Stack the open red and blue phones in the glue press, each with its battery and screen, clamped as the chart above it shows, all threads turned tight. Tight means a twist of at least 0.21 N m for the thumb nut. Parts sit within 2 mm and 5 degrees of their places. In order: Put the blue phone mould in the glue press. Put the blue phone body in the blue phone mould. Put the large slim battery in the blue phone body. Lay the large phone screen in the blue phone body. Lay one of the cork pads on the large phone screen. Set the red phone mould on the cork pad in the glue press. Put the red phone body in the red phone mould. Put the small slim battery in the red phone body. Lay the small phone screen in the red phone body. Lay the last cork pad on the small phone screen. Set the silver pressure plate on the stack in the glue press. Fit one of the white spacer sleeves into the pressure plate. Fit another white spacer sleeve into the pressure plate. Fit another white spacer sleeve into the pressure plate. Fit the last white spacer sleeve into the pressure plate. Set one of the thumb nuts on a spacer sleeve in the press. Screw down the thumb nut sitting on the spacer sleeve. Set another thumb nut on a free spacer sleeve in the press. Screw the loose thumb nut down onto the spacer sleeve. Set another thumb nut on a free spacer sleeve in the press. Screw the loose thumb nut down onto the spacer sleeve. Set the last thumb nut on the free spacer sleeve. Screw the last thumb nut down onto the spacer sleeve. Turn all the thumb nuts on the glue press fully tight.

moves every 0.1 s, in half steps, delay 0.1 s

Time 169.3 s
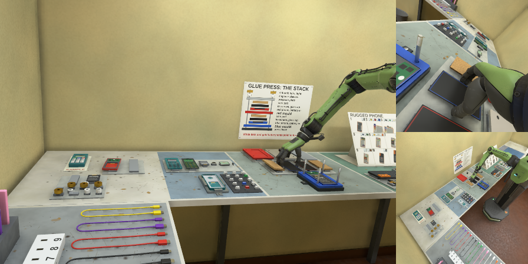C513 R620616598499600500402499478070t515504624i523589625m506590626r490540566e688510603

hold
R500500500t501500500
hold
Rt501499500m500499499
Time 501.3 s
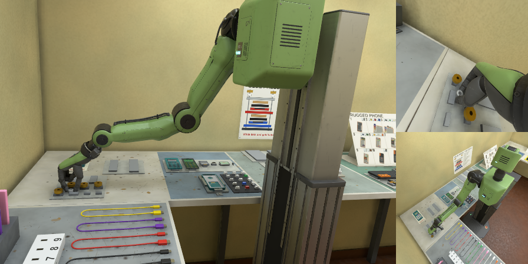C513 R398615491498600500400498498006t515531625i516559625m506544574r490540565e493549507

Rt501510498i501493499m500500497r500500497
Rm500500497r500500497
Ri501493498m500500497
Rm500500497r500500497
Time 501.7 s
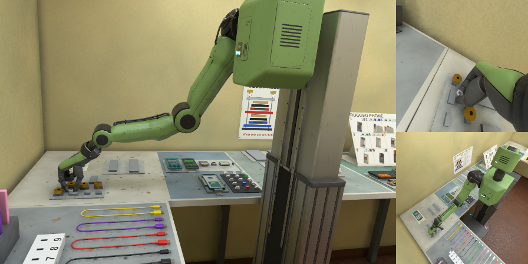C513 R398615491498600500400498498005t515532625i516559626m506544570r490541561e493549507

hold
R498498501m500500497r500501498
R498476501
R499452503501502502500
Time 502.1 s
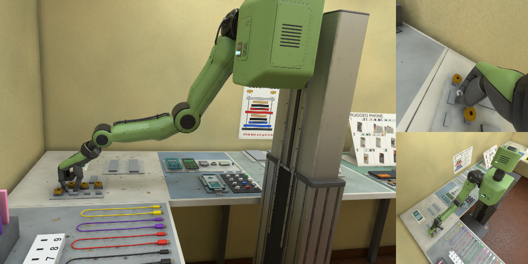C513 R398615491498600500400498499005t515532625i516559625m507544567r490541559e493549507

R507440506500504500500m500501498r500501499
R518444512500506500500
R537458523500508500500
R558472536500510500500
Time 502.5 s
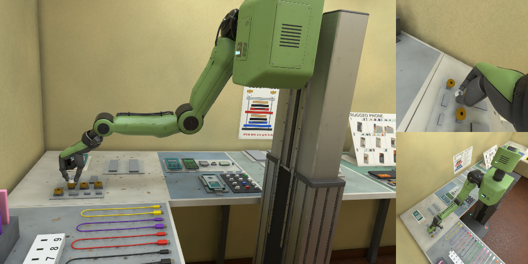C513 R400603493497600500400497502005t515532625i516559625m507545564r490542558e499551511

R573480546500512500500
R582482551500514500500
R585482552500516500500
R585482554499516498500
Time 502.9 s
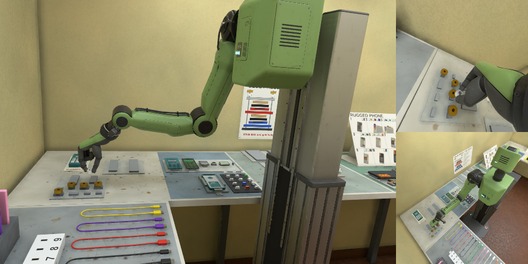C513 R416598503497600500401497511005t515532625i516559625m507545564r490542558e515554523

R585482554499516498500
R585482552500516500500
R583482553500516500500
R580484552501514497500
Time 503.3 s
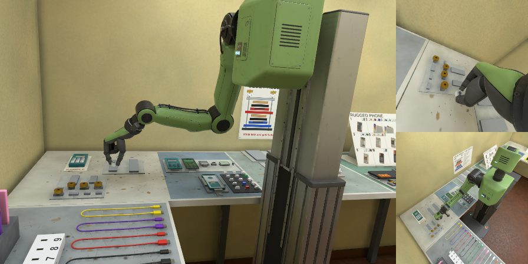C513 R434594514497600500403497523005t515532625i516559625m507545564r490542558e530551539

R572486544501512497500
R564486540500510500500
R551490532500508500500
R539492524500506500500
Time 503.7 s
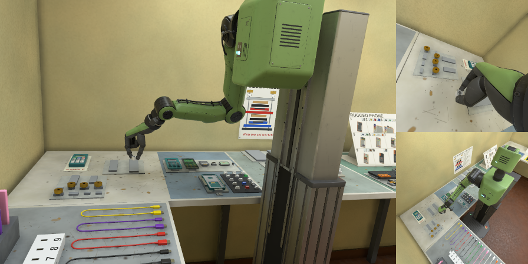C513 R449591524497600500405497531005t515532625i516559625m507545564r490542558e540542554

R521496513
hold
hold
hold
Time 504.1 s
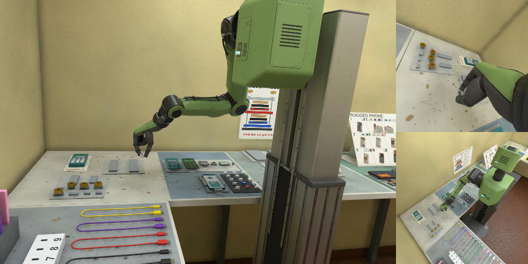C513 R453590526497600500406498533005t515532625i516559625m507545564r490542558e542539557

hold
B496500498
B490500494
B482500489
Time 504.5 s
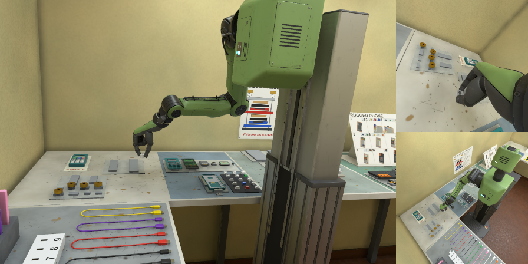C513 R454591527498600500406498533005t515532625i516559625m507545564r490542558e544539557

R504498500500500500500 B474500485
B466501481
R504498500 B460501477
B454501474
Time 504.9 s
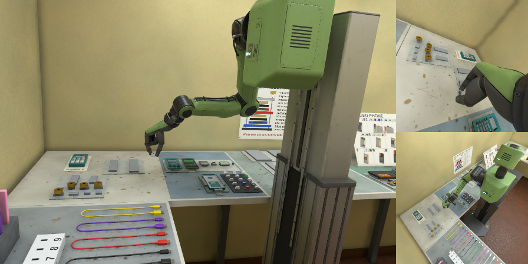C513 R469591535498600500408498538005t515532625i516559625m507545564r490542558e562540561

R503498501 B448501472
B443502468
B438502465
B434502463
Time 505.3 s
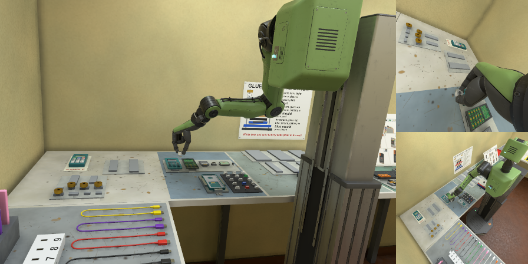C513 R497591548498600500411498546005t515532625i516559625m507545564r490542558e594539566

B431502462
B429503459
B428503459
B427503459
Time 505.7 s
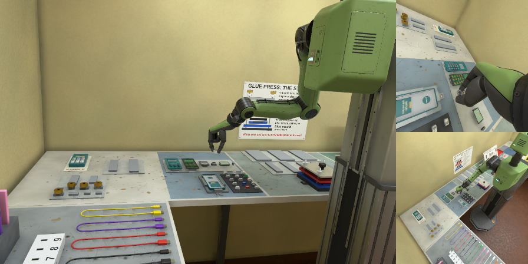C513 R536591561498600501417498556005t515532625i516559625m507545564r490542558e635539567

B427503460
B427503460
B430503461
B432503462
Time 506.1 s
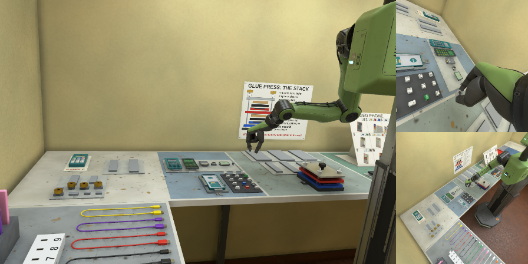C513 R578590569498600501425498566005t515532625i516559625m507545564r490542558e677539564

B435502464
B439502468
B445502469
B450502471
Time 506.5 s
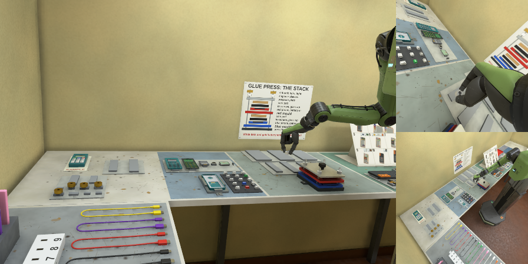C513 R616590572498600501432498574005t515532625i516559625m507545564r490542558e712539557

B456501476
B462501480
B469501483
B476501487
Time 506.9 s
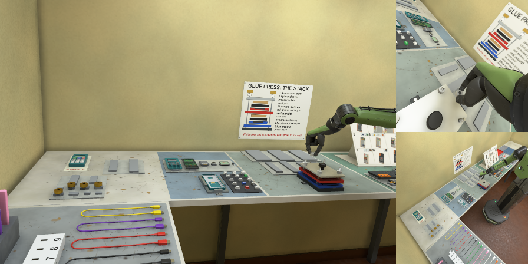C513 R641590572498600501438498578005t515532625i516559625m507545564r490542558e734539550

B484501492
R496502500 B491500496
hold
hold
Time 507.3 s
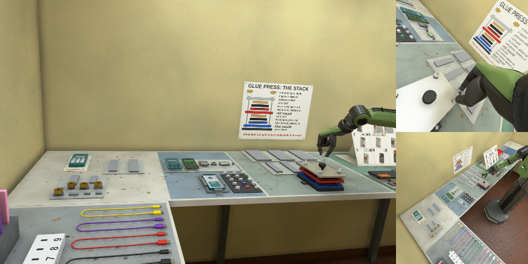C513 R649590571498600501439498579005t515532625i516559625m507545564r490542558e739539548

hold
hold
hold
hold
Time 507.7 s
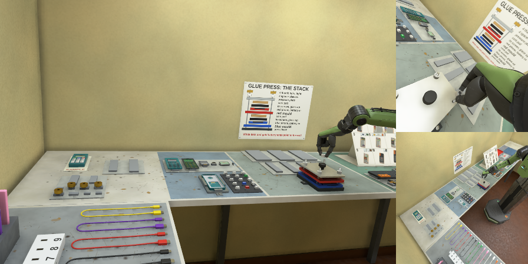C513 R648591571498600501439498579005t515532625i516559625m507545564r490542558e739539548

hold
hold
R506496499
R513494499
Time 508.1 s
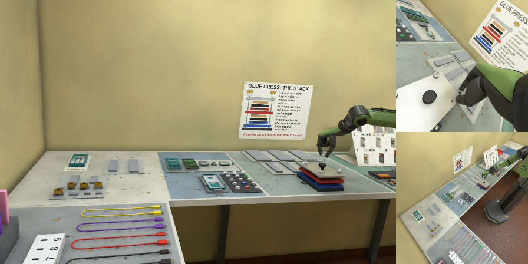C513 R648591571498600501439498580005t515532625i516559625m507545564r490542558e740539549

R512504497500498500500
R505516498500496500500
R502514499500496500500
R500506500
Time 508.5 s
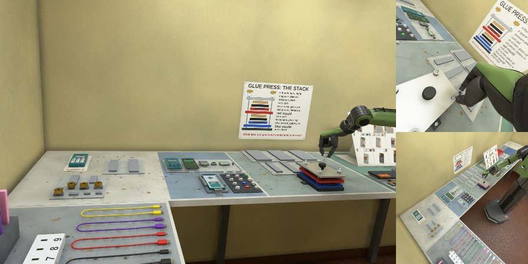C513 R650592571498600501438498578005t515532625i516559625m507545564r490542558e741538549

hold
hold
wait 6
R496500502
hold
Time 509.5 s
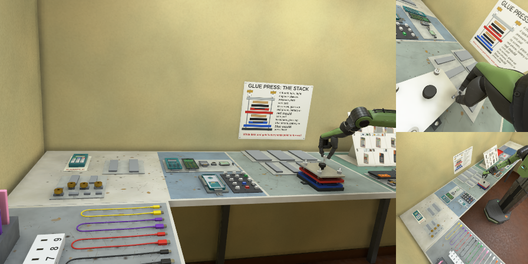C513 R650592571498600501438498578005t515532625i516559625m507545564r490542558e741538549

hold
R499504498
R499508498500498500500
R500510500
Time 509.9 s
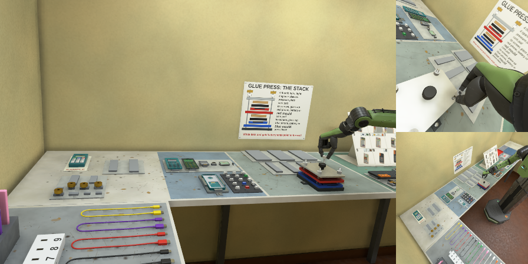C513 R650593571498600501437498578005t515532625i516559625m507545564r490542558e741539548

R502510499500498500500
R502506499500498500500
R500502500
hold
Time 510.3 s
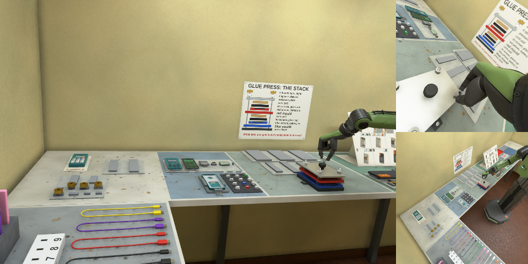C513 R650594571498600501436498577005t515532625i516559625m507545564r490542558e741539548

hold
R500510500500496500500
R500522500500494500500
R502526499500494500500
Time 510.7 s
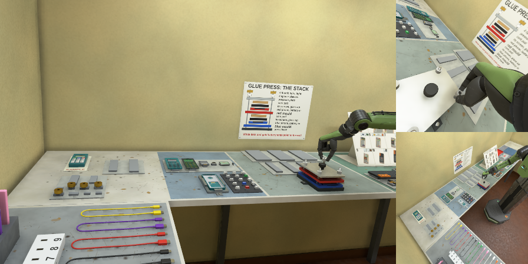C513 R650597571498600501434498575005t515532625i516559625m507545564r490542558e741539547

R500522500500494500500
R500514500
Rt501507498i501495498
Rt500502500i500498500
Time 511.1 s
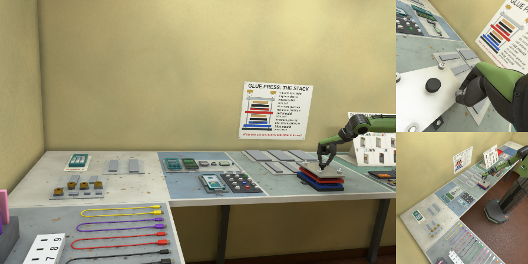C513 R650600571498600501432498574005t515532625i516560625m507545564r490542558e741540545

Rt500499500i500501500
Rt500497500i500502500
Rt500497500i500503500
Rt500496500i499504500
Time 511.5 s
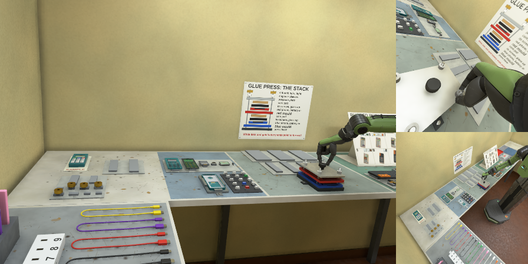C513 R650600571498600501432498574009t515530625i516562626m507545564r490542558e741540545

Rm500500502r500499502
Rt500499500m500499505r500499505
Rm500500504r500499505
Rm500499506r500499505
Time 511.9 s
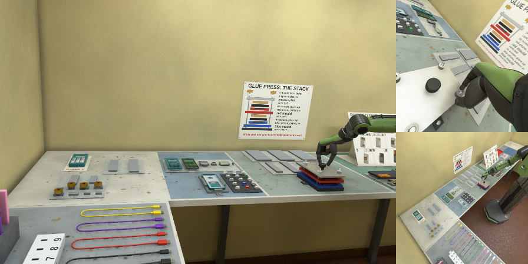C513 R650600571498600501432498574013t515527625i515565626m507544568r490541562e741540545

Rm500499505r500499504
hold
hold
R500478500500506500500t500496500i500505500m499500502
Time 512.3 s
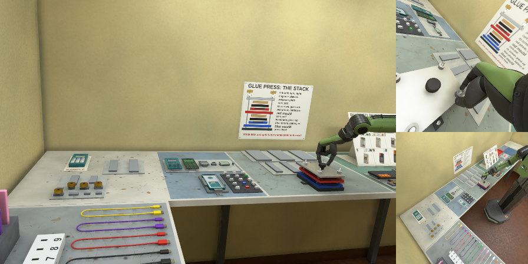C513 R650600571498600501432498574012t515528625i515565626m507543573r490540566e741540545

R499458498500510500500
R499454498500512500500
R500462500500512500500t501498499
R500478500
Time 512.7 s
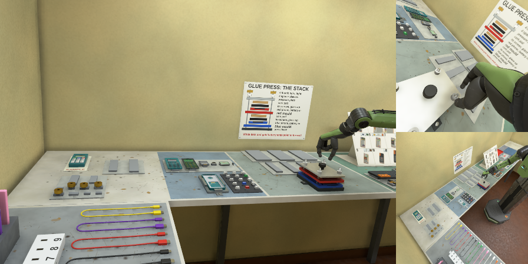C513 R650591571498600501439498579018t515524625i515570626m506543574r490540566e741538549

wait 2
R500500500
hold
B504500503
B511500507
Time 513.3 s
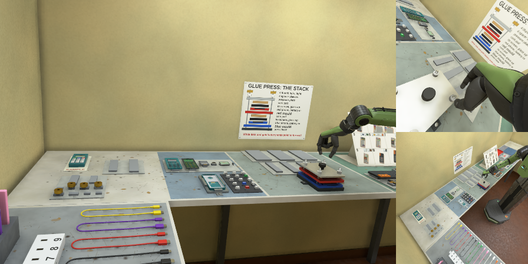C513 R650590571498600501439498579019t515523624i515570626m506543574r490540566e740538550

B520500513
B529500517
B537501522
R496502500 B543501527
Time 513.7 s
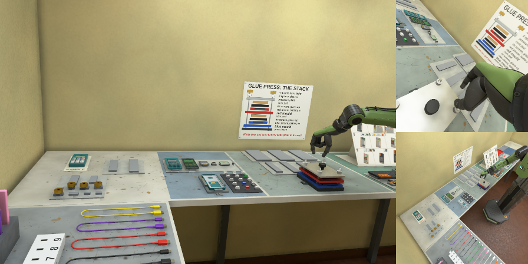C513 R637590572498600501436498577019t515523624i515570626m506543574r490540566e725538554

B549501531
R497500499 B555502533
B561502537
B566502539
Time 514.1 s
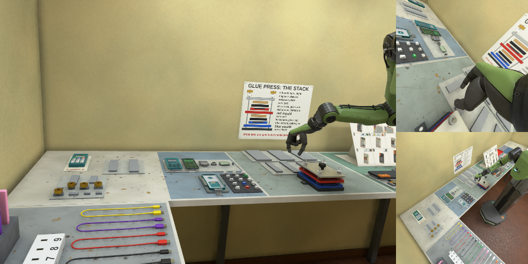C513 R606590571498600501429498570019t515523624i515570626m506543574r490540566e694538562

B569503541
B570503544
B572503543
B573503543
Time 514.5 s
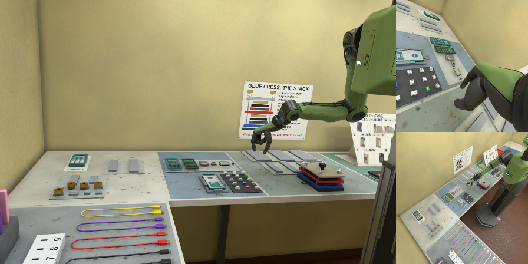C513 R564590565498600501421498561019t515523624i515570626m506543574r490540566e653538567

R499500498 B572503544
B570503543
B568503540
B565503538
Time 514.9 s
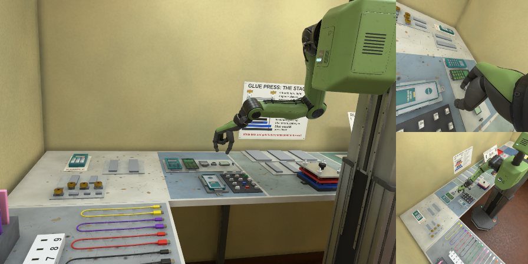C513 R523591553498600501413498550019t515523624i515570626m506543574r490540566e610538567

B560502536
B555502532
B549502529
B543502526
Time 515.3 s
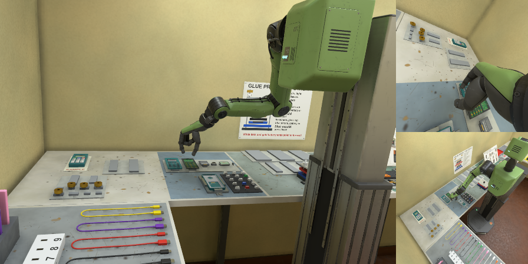C513 R490591540498600500409498541019t515523624i515570626m506543574r490540566e577538563

B535501520
R504498500 B527501515
R505498502 B519501511
B511501507
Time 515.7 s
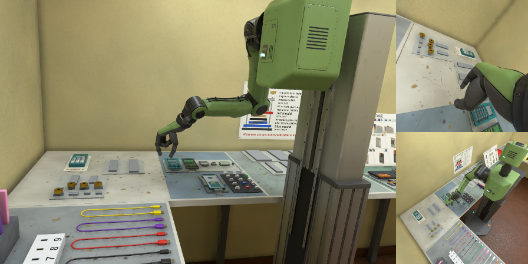C513 R472591530498600500406498535019t515523624i515570626m506543574r490540566e560538560

hold
hold
hold
hold
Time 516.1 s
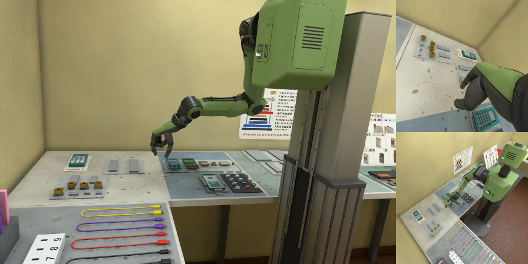C513 R471590530498600500406498535019t515523624i515570626m506543574r490540566e559538560

hold
hold
hold
hold
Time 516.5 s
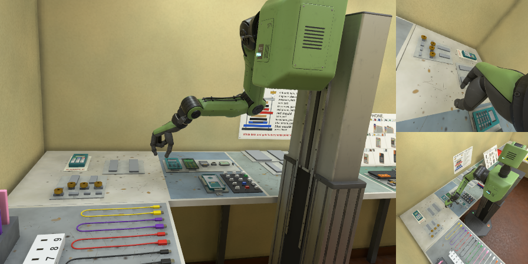C513 R471590530498600500406498535019t515523624i515570626m506543574r490540566e559538560

R477506488500498500500 B500500500
R449512474500496500500
R424516462500494500500
R411518457500490500500
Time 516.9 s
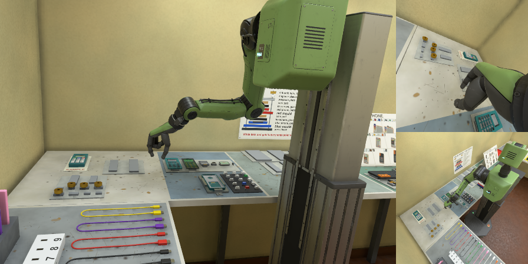C513 R464592526498600500406498533019t515523624i515570626m506543574r490540566e553546550

R407520454500488500500
R405520455500486500500
R405520455501486502500
R405520455501486502500
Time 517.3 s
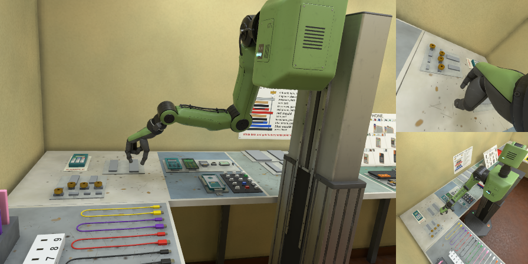C513 R444597517498600500403498524019t515523624i515570626m506543574r490540566e537553533

R408520456500486500500
R411518457500486500500
R425518464501488502500
R441518471499492503500
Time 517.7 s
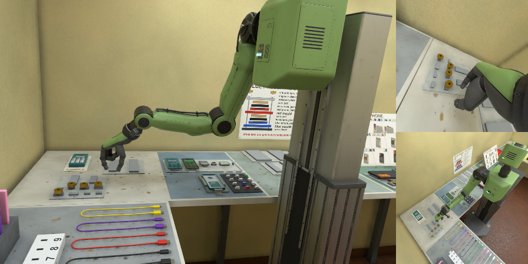C513 R424601507498600500401498514019t515523624i515570626m506543574r490540566e520552520

R463524481499494503500
R481526491500496500500
R493518499500498500500
R497506499
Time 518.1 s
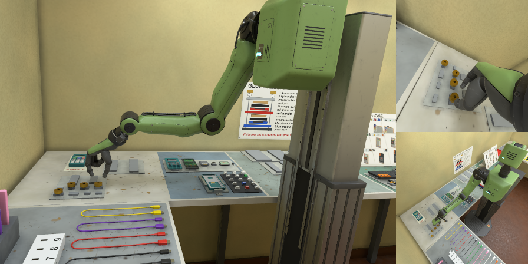C513 R417606504498600500401498510019t515523624i515570626m506543574r490540566e515551516

hold
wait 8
R501500502
hold
hold
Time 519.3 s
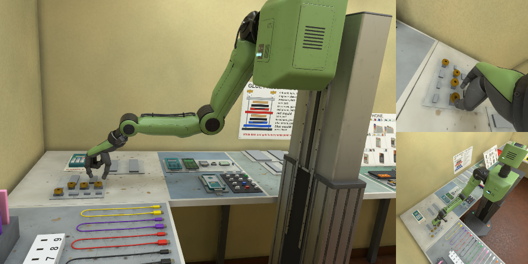C513 R417607504498600500401498510019t515523624i515570626m506543574r490540566e515551516

R500498500
hold
R500502500
R501516502
R503528501500498500500
R502534499
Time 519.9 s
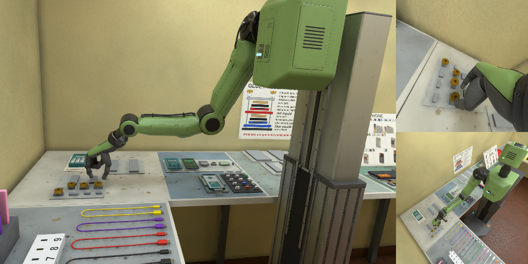C513 R417609504498600500401498510019t515523624i515570626m506543574r490540566e515551516

R500530500500498500500
R500518500
hold
hold
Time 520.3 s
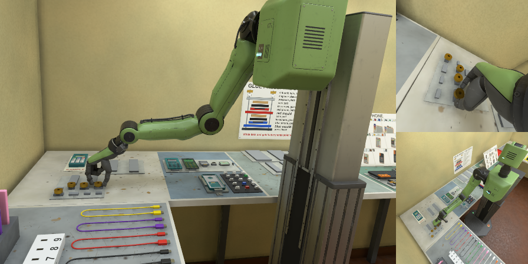C513 R418614504498600500400498509019t515523624i515570626m506543574r490540566e514551515

Rt500504500i500494499
hold
Rt500504501i500494500
Rt500504500i500496500
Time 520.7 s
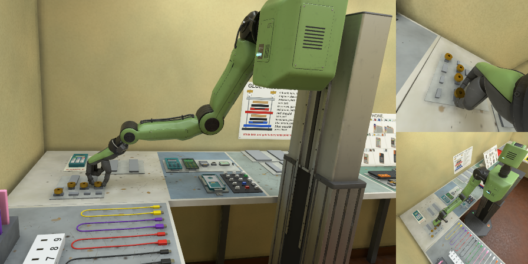C513 R418614504498600500400498509014t515526624i515565625m506543574r490540566e514551515

Rt500501500i500499500
Rt500506498i501495498m500500498r500500498
Ri501494498m500500497r500500497
Rt500508498i501492498
